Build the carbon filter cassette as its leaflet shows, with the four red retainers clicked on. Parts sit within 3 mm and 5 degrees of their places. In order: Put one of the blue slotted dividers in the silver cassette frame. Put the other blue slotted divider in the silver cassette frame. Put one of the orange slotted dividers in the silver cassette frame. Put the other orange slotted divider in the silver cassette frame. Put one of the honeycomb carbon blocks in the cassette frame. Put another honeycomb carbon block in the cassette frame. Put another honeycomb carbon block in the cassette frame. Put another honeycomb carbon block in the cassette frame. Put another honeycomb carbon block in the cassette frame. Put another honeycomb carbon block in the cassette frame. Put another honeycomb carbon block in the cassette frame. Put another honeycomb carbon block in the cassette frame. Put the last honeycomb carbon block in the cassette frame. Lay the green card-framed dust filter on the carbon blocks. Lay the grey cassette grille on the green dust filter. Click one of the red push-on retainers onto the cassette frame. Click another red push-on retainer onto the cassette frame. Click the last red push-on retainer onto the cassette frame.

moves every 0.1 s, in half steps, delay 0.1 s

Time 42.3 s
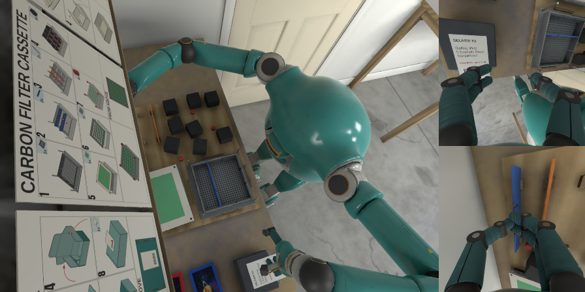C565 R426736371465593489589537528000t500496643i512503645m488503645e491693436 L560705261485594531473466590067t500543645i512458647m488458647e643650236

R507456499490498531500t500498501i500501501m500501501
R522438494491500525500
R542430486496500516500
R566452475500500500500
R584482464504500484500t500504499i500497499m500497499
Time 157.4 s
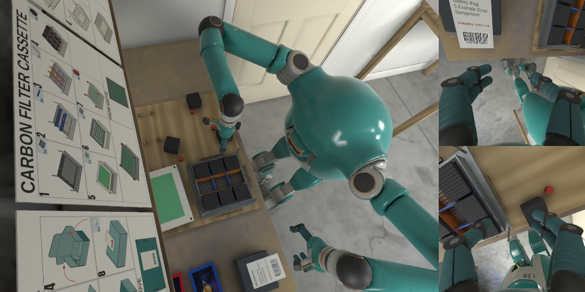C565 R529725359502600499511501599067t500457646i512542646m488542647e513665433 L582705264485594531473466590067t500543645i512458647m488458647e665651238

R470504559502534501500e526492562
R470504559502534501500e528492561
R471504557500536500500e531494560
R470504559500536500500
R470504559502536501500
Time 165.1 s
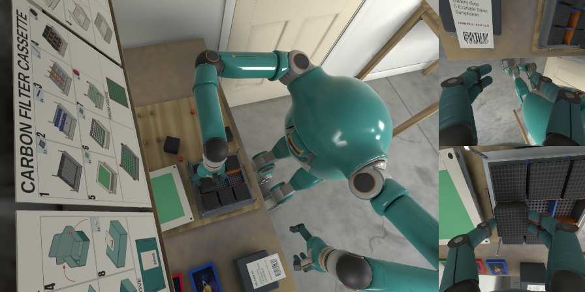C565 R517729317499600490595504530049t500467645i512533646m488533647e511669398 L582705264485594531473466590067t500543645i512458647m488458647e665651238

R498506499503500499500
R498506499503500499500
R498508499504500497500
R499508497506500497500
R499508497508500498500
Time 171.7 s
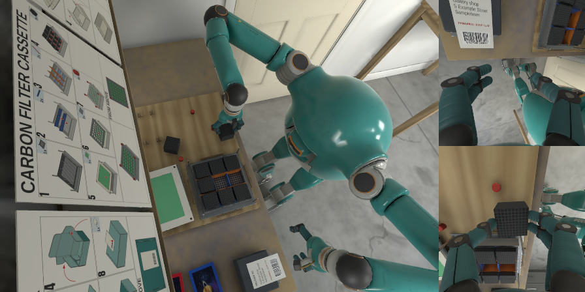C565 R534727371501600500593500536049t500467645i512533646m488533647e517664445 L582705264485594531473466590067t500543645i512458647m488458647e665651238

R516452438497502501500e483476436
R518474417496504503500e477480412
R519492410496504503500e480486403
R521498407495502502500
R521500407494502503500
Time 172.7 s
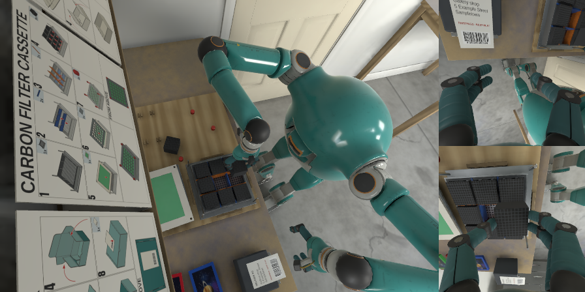C565 R545720329497600493595505531049t500467645i512533646m488533647e513659402 L582705264486594531473466590067t500543645i512458647m488458647e665651238

R503526490
R500514500
R500504500
R500500500
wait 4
R500502500
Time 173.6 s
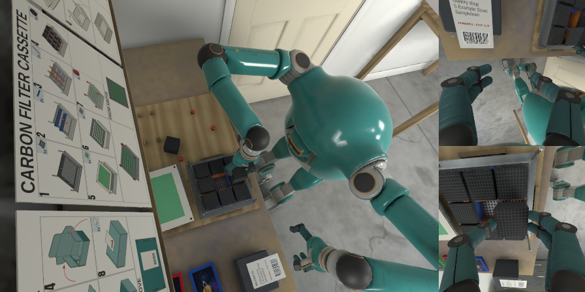C565 R545725326497600492595506530049t500467645i512533646m488533647e512662398 L582705264485594531473466590067t500543645i512458647m488458647e665650238

R500506500
R501508498498498499500
R501508498
R498508499
R499508497501500498500
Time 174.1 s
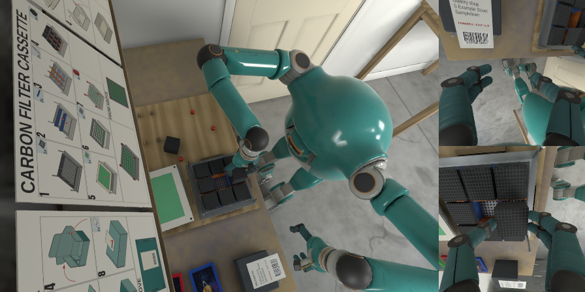C565 R545726326497600491595505531049t500467645i512533646m488533647e512663398 L582705264485594531473466590067t500543645i512458647m488458647e665650238

R501508498
R501510498498500499500
R502508501
R502508505
R500506504501500498500e500496500
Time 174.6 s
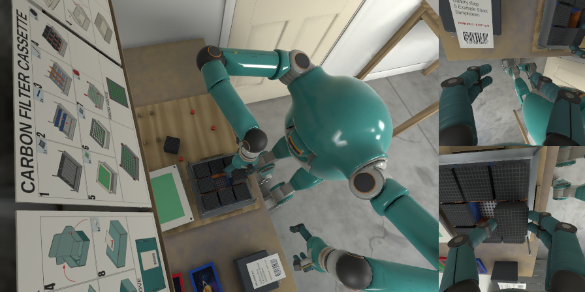C565 R545729326498600490595505531049t500467645i512533646m488533647e512664398 L582705264485594531473466590067t500543645i512458647m488458647e665650238

R500506500503500499500
R499506497503500499500
R498506499503500499500
R498506499504500497500
R499508497506500497500
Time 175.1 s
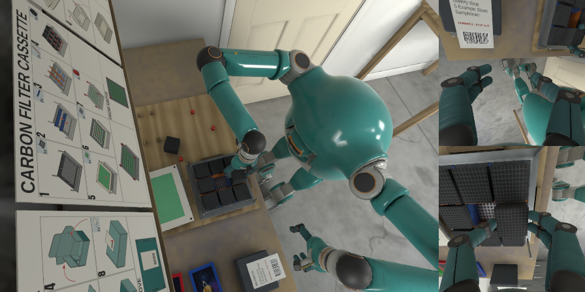C565 R545730326499600493595503531049t500467645i512533646m488533647e512664398 L582705264485594531473466590067t500543645i512458647m488458647e665650238

R499508497506500497500
R497508496506500497500
R497508496506500497500
R499508497
R500508500
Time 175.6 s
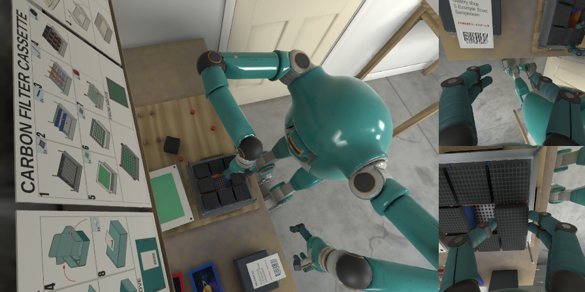C565 R545733325503600499595498531049t500467645i512533646m488533647e512666395 L582705264485594531473466590067t500543645i512458647m488458647e665650238

R500510500
R500510500
R500508500
R501508498503500499500
R499508497
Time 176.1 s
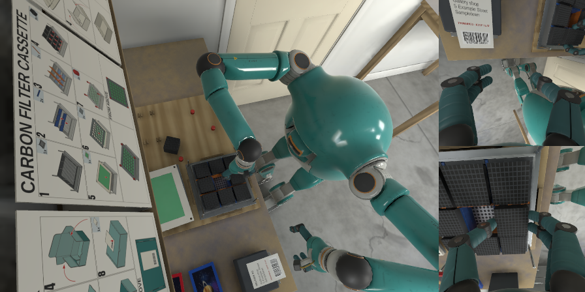C565 R545735325503600499595498531049t500467645i512533646m488533647e512667394 L582705264485594531473466590067t500543645i512458647m488458647e665650238

R498508499
hold
hold
Rt500510498i500492498m500491498
Rt500503500i500497500m500497500
Rt500499500i500501500m500501500
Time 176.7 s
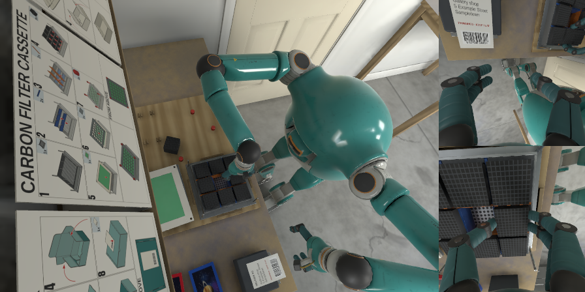C565 R545736325503600500595497531049t500467645i512533646m488533647e512668394 L582705264485594531473466590067t500543645i512458647m488458647e665650238

Rt500498500i500502500m500502500
Rt500498500i500504500m500504500
Rt500497500i500505500m500505500
Rt500493500i500508500m500509500
Rt500494500i500505500m500509500
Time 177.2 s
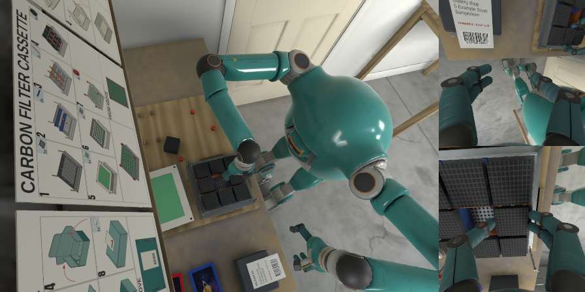C565 R545736325503600500595497531056t500463646i512536646m488536647e512668394 L582705264485594531473466590067t500543645i512458647m488458647e665650238

Rm500504500
hold
R500496500m500499500
R501480498
R498460499500498500500
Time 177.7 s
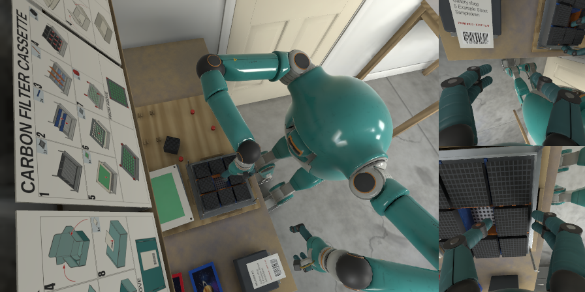C565 R545736325503600500595497531067t500457646i512541646m488542647e512668394 L582705264485594531473466590067t500543645i512458647m488458647e665650238

R485444506500492500500
R469440515500486500500
R451462523500476500500
R437490532500468500500
R432504536499466502500
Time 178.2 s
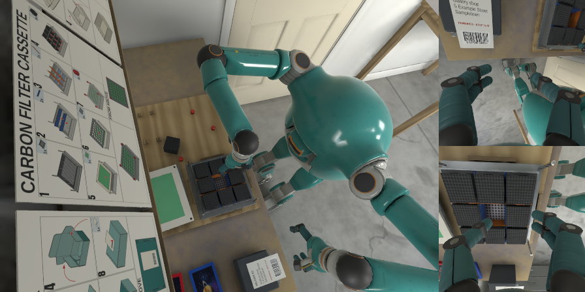C565 R539724328503600500591498542067t500457646i512541646m488542647e512663399 L582705264485594531473466590067t500543645i512458647m488458647e665650238

R432506536499466502500
R432506536502464501500
R431506535502464501500
R431504535499464502500
R432504536499464502500
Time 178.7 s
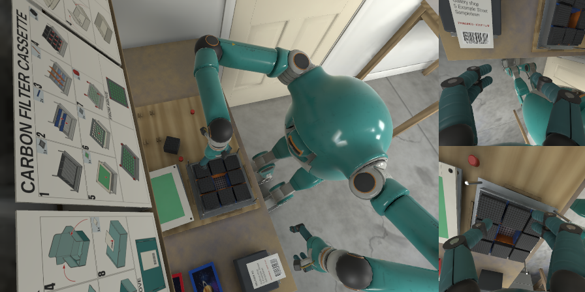C565 R520725337502600500573499569067t500457646i512541646m488542647e510666412 L582705264485594531473466590067t500543645i512458647m488458647e665650238

R432500536500466500500e501500535
R433500534500466500500
R431502535499464502500
R432508536501464503500
R432510536502464501500
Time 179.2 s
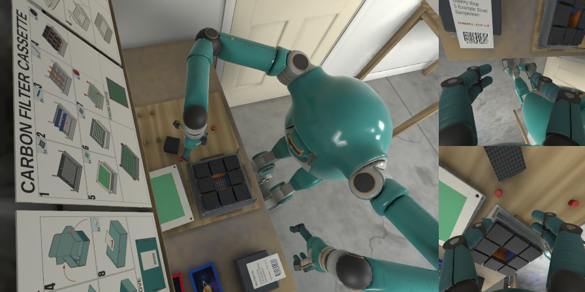C565 R501726346502600499546500589067t500457646i512541646m488542647e510668422 L582705264485594531473466590067t500543645i512458647m488458647e665651238

R432514536500464500500
R436518534499470502500
R446522528499478502500
R463522518500486500500
R478520511
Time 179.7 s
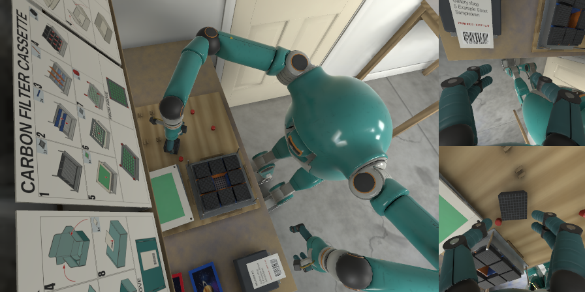C565 R484731355502600499519501598067t500457646i512541646m488542647e510672426 L582705264485594531473466590067t500543645i512458647m488458647e665651238

R491512504
hold
hold
hold
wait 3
R501512498t500505500i500495500m500495500
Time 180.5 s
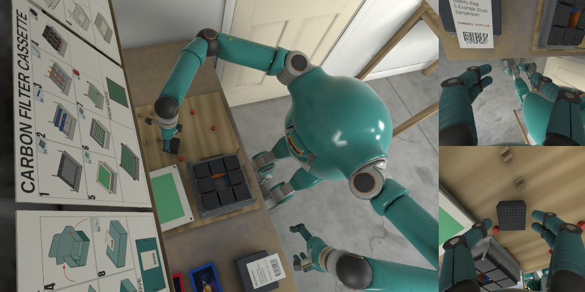C565 R481733357502600499517501599067t500457646i512541646m488542647e510673427 L582705264485594531473466590067t500543645i512458647m488458647e665651238

R503524499
R503526499t500505500i500495500m500495500
R503518499t500505500i500495500m500495500
R503510499499502502500t500505500i500495500m500495500
R500504500t500505500i500495500m500495500
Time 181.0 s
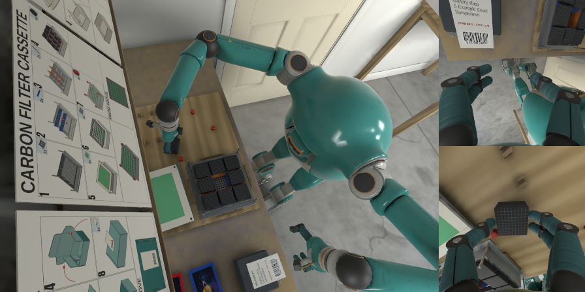C565 R481738356502600499517501599054t500464646i512535647m488536647e510675427 L582705264485594531473466590067t500543645i512458647m488458647e665651238

R499500502500500500500t500505500i500501500m500495500
Rt500503500i500498500m500498500
Rt500508498i500494499m500495499
R500498500t500513497i500489498m500491498
R500480500t500514497i500489498m500490498
R500458500t500514497i500488498m500489498
R503432499
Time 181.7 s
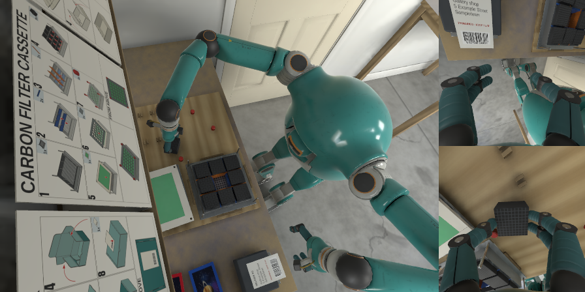C565 R481737357501600499517501598049t500467645i512533646m488533647e510675427 L582705264485594531473466590067t500543645i512458647m488458647e665651238

R509418496500498500500m500489498e505462498
R531430476499490502500e505462491
R558456456497484501500
R575480443497480501500
R581494439496478503500
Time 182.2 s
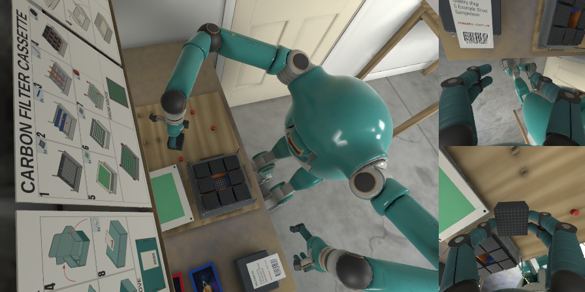C565 R488720352500600498511502599049t500467646i512533646m488533647e511667425 L582705264485594531473466590067t500543645i512458647m488458647e665650238

R582498438496476503500
R582498438496476503500
R581500439496476503500
R581500439496476503500e500490450
R581498439496476503500
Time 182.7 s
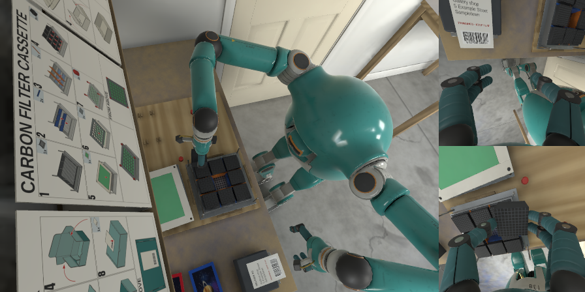C565 R511719336498600494489505599049t500467646i512533646m488533647e510666414 L582705264486594531473466590067t500543645i512458647m488458647e665650238

R580500441498478504500
R566512450498482504500
R551526462497486501500
R528530481498492499500
R510524494
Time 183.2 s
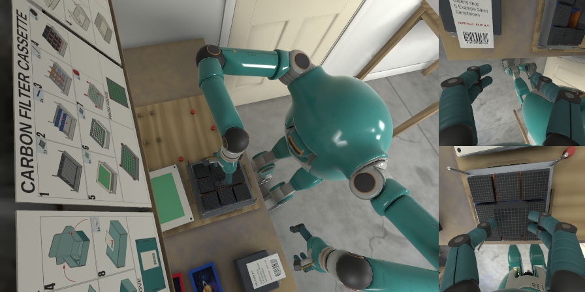C565 R530721321497600492470507595049t500467646i512533646m488533647e511666399 L582705264485594531473466590067t500543645i512458647m488458647e665650238

R501514498
hold
hold
hold
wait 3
R500502500
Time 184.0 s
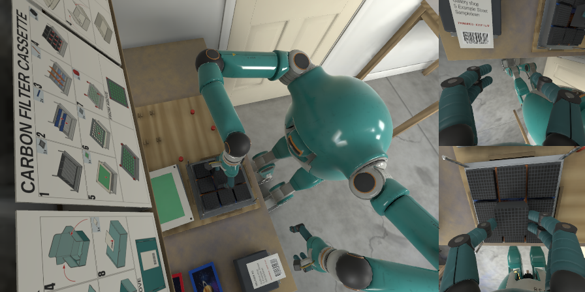C565 R531725321497600491470508595049t500467646i512533646m488533647e511668398 L582705264485594531473466590067t500543645i512458647m488458647e665650238

R500506500499498502500
R502512501
R502512501
R500512500
R501512498498500499500
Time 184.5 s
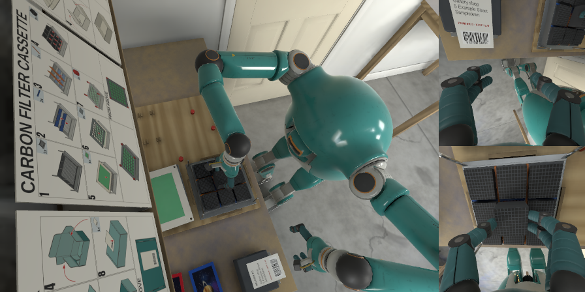C565 R531727321497600491469508595049t500467646i512533646m488533647e511669398 L582705264485594531473466590067t500543645i512458647m488458647e665650238

R502510501
R503508504
R503506504
R500506500503500499500
R498506499
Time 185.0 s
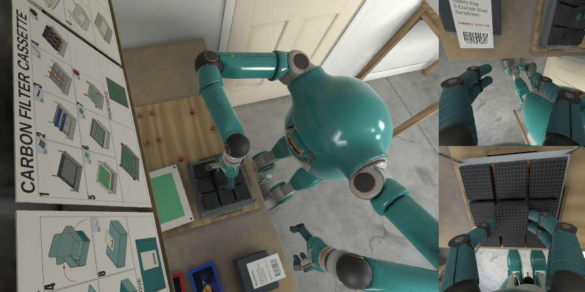C565 R532729321497599490469509595049t500467646i512533646m488533647e511670399 L582705264485594531473466590067t500543645i512458647m488458647e665650238

R499506497503500499500
R499506497504500497500
R499508497506500497500
R499508497506500497500
R497508496506500497500
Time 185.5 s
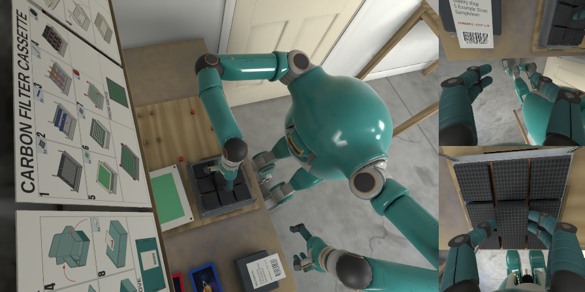C565 R531731320499600495469505595049t500467646i512533646m488533647e511671397 L582705264485594531473466590067t500543645i512458647m488458647e665650238

R497508496506500497500
R499508497505500498500
R499506497503500499500
hold
hold
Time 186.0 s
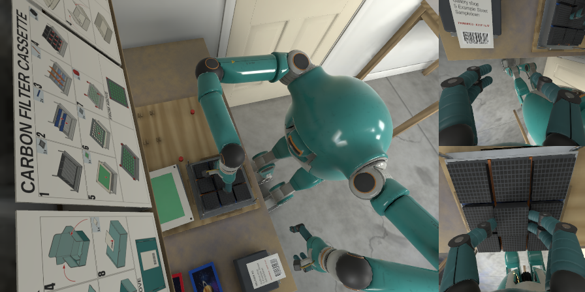C565 R531733320501600499469501595049t500467646i512533646m488533647e511672394 L582705264485594531473466590067t500543645i512458647m488458647e665650238

hold
Rt500507499i500494499m500494499
Rt500499500i500499500m500499500
Rt500498500i500502500m500502500
Rt500498500i500503500m500503500
Rt500497500i500504500m500504500
Rt500493500i500507500m500508500
hold
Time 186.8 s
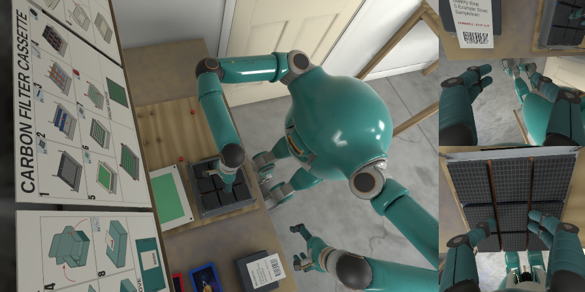C565 R531733320501600499469502595056t500463646i512537647m488536647e511673394 L582705264485594531473466590067t500543645i512458647m488458647e665650238

hold
Rm500502500
hold
R500490500
R500470500
R500454500m500499500
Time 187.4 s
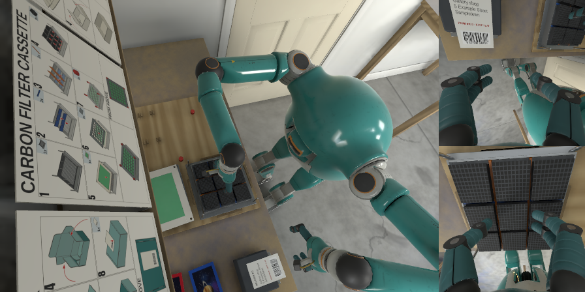C565 R531732320501600499469502595067t500458646i512542647m488542647e511672394 L582705264485594531473466590067t500543645i512458647m488458647e665650238

R500448500
R500460500
R500482500
hold
hold
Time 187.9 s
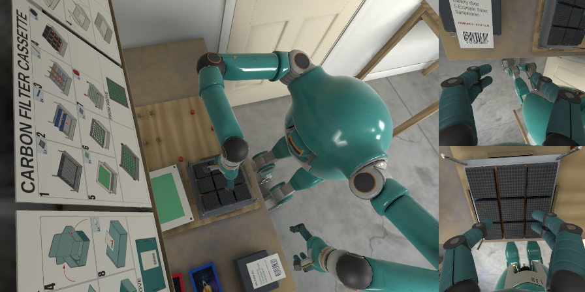C565 R531722320501600499469502595067t500458646i512542647m488541647e512667394 L582705264485594531473466590067t500543645i512458647m488458647e665650238

hold
B501500500
B510500500
B524500500
B536501500
B537501500
B526501500
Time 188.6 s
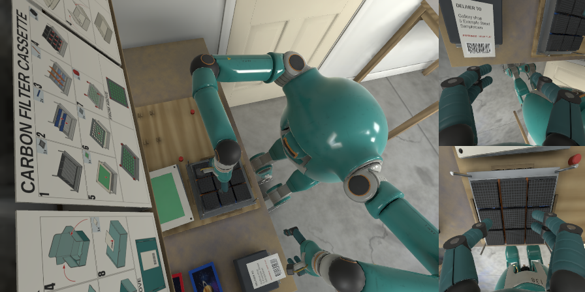C565 R523722316501600499469502595067t500458646i512542647m488541647e504667390 L574705260485594531473466590067t500543645i512458647m488458647e657650235

hold
hold
hold
hold
R495502497
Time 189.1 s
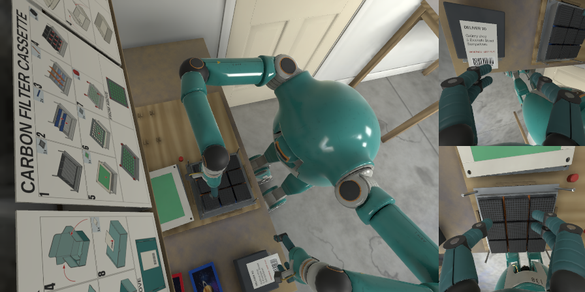C565 R518722313501600499469502595067t500458646i512542647m488541647e499667387 L569705257485594531473466590067t500543645i512458647m488458647e651650232

hold
hold
hold
hold
hold
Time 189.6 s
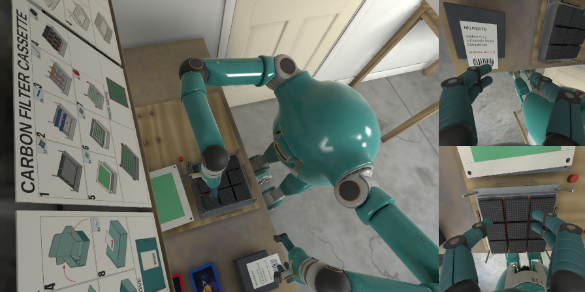C565 R517722313501600499469502595067t500458646i512542647m488541647e499667387 L568705257485594531473466590067t500543645i512458647m488458647e651650232

E492495
E480487
E473482
E479486
hold
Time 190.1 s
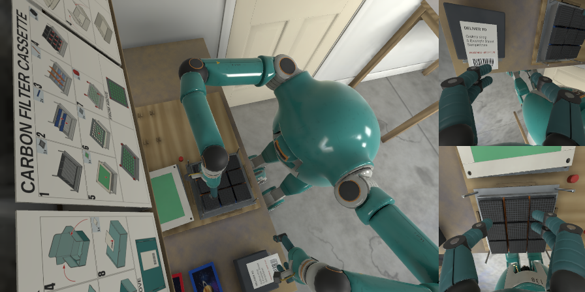C565 R517722313501600499469501595067t500458646i512542647m488541647e499667387 L568705257485594531473466590067t500543645i512458647m488458647e651650232

hold
hold
hold
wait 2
R485500505494500498500 L481504503504500502500
R468500510486500496500 L458508506506500502500
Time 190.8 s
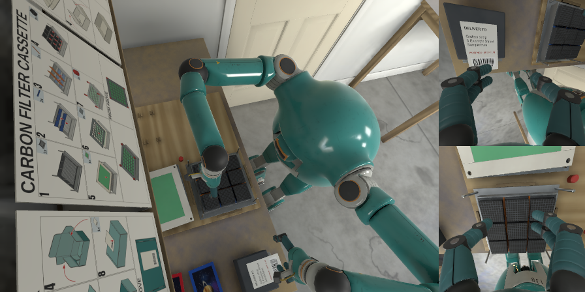C565 R517722313501600499469501595067t500458646i512542647m488541647e499667387 L568705257485594531473466590067t500543645i512458647m488458647e651650232

R450500516479498493500 L435514510510498502500e421618441
R438500519475498492500 L421518512514498504500e407620452
R430500523472498490500 L411518517514500504500e393600470
R425498525470498489500 L405520521516498504500
R424500527468498493500 L400520521516498504500
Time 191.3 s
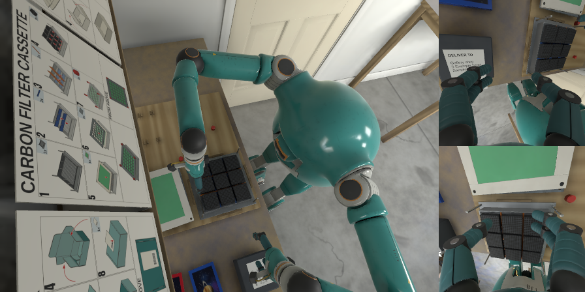C565 R503722316508598479469522592067t500458646i512542647m488541647e495672404 L551708260483590540474456586067t500543645i512458647m488458647e630677220

R427500524467498497500 L398522520517498505500
R432500522467496501500 L399522518517498505500
R435500520468496508500 L401520519517498505500
R437500521468496510500 L401520519516498504500
R437502521468494510500 L401522519515498506500
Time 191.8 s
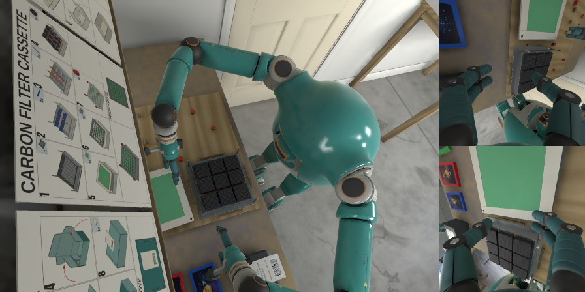C565 R484722322510587451467549581067t500458646i512542647m488541647e496680423 L523714266480581554474442577067t500543645i512458647m488458647e604692223

R433502520470494505500 L399520518517498507500
R431502519472494495500 L399520518517498505500
R434508518476494485500 L399520518517498505500
R438516518479494478500 L402522517517498507500
R454520511487496475500 L413526516515498506500
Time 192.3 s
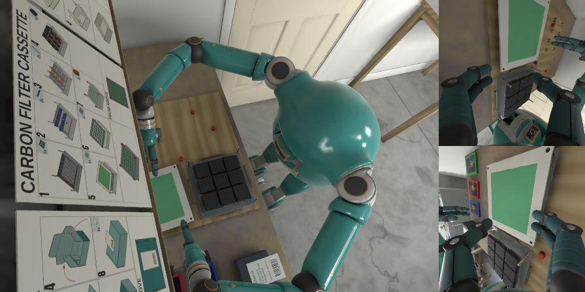C565 R466722327514570430464569563067t500458646i512542647m488541647e498689430 L495719272476571566476430567067t500543645i512458647m488458647e581698234

R474522506495500476500 L430530512511498505500
R488514502501500483500 L452528506507498503500
R497508501503500488500 L475524503
R500502500 L490516502
hold
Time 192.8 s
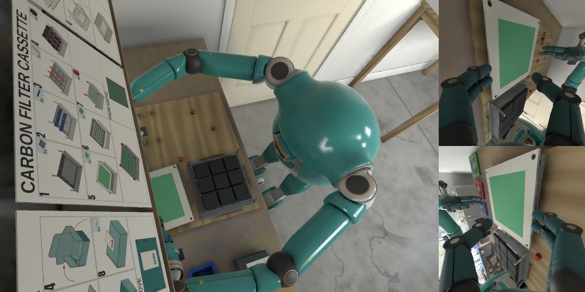C565 R459726329528562427478578558067t500458646i512542647m488541647e497694423 L479726275474564572478423560067t500543645i512458647m488458647e567699246

hold
hold
hold
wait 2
R502508496 L499506502502500501500
R503516493501500498500 L496514505
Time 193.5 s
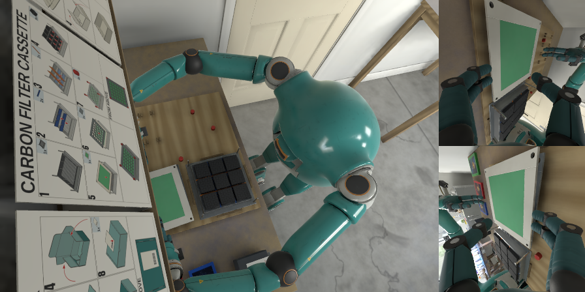C565 R459727328528562427478578558067t500458646i512542647m488541647e497694423 L479727275473564572478423560067t500543645i512458647m488458647e567699247

R506526490 L494522508
R507528488 L495524511499500502500
R508522486502500501500 L494520515
R509514484 L493512517
R506506485 L495506513
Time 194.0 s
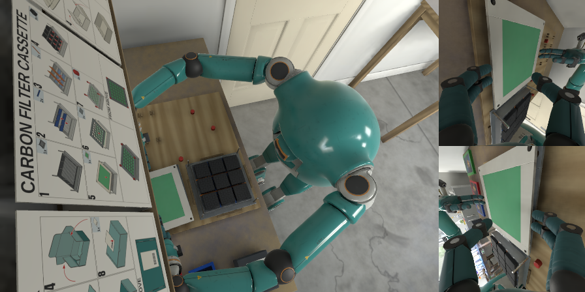C565 R461733325528563428478578559067t500458646i512542647m488541647e497697421 L477732278473563572479423560067t500543645i512458647m488458647e567702248

R504504491 L496502509
R501500492 L497500507
R503498493 L499498508
R503494493 L500494506
R502486494i500499500m500499500 L498486504i500502500m500502500
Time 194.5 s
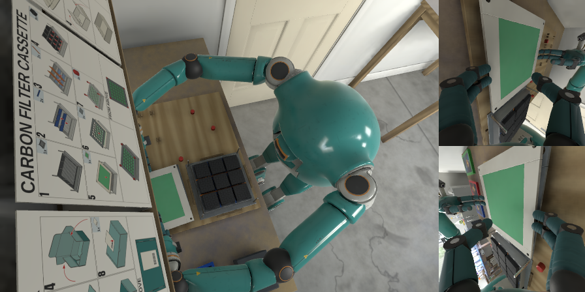C565 R462733323528564428478577560068t500458646i512543646m488543647e497697420 L476732280473564572478423560069t500543645i512457646m488457646e566703249

R502468496i500498500m500498500 L498468504
R505450498i500497500m500497500 L500452504i500503500
R517436501 L514436508i500504500m500504500
R534432506498500499500m500496500 L531432513
R561452515i500496500 L557454520
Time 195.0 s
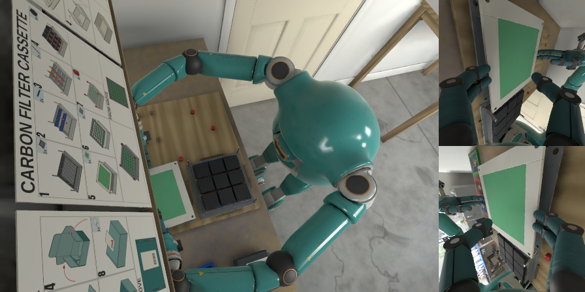C565 R464722324528564428478577560069t500458646i512544646m488544647e496693421 L478721281473564572478423560069t500543645i512457646m488457646e567699247

R584480522498502499500m500495500e518482575 L580482527502502501500i500505500m500505500
R596494525i500495501 L589496531502504501500i500505501m500505501
R598496526497502497500m500495500 L591496532
R598496526497502497500i500495500m500494500 L591496532503504499500
R598496526i500494500 L591498532i500505500m500505500
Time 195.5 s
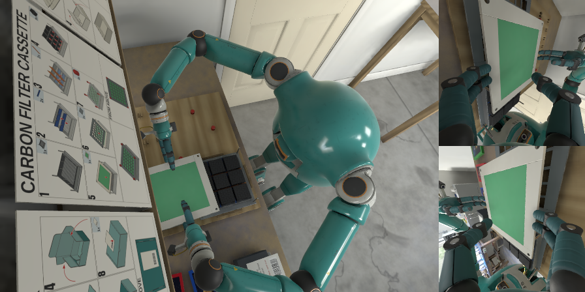C565 R486717331526564428480577560069t500458646i512543647m488543647e501687439 L500717287473564572479423561068t500543645i512457647m488457647e584703234

R598496524498502499500 L590498533503504499500
R598496524m500494500 L590498533502506501500m500505500
R598496524 L590498533
R594498524497502497500i500494499m500493499 L588500533i500506499m500506499
R581498519i500493499 L575500529504504500500
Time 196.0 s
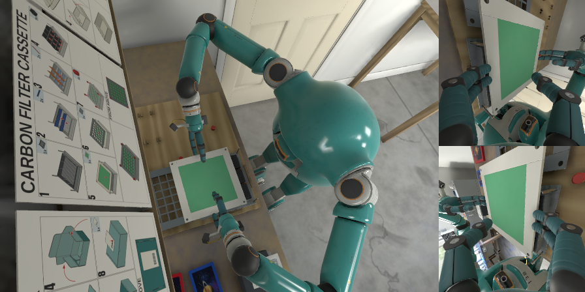C565 R511716339524564427480577561068t500458646i512543647m488543647e510681454 L524717294475565572481424562068t500543645i512457647m488457647e602705225

R564498514e522476520 L557500524
R541504506 L534504517m500506500
R522506500 L517508511i500506500
Rm500494500 Lm500507500
R504502495
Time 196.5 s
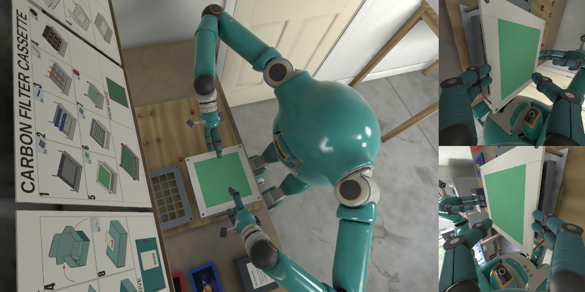C565 R522717343524564427481577562067t500458646i512542646m488542646e515675460 L535718298476564573481423561068t500543645i512458646m488457646e612704223

Li500507500
Rm500494501
hold
Rm500493501
Li500507500m500508500
